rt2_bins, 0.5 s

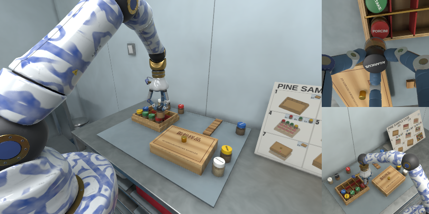R 579 120 990, -1 -1 -100, 79 -61 0, 30, tips 0 -23 146, 20 11 146, -20 11 146. Base. Camera 69 -336 1282, 69 61 -39, 65 -76 -5

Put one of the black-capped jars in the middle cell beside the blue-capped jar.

0 167 207 129 129 128 107 228 128 128 128 128 128 128 128 128 128 128 128 128
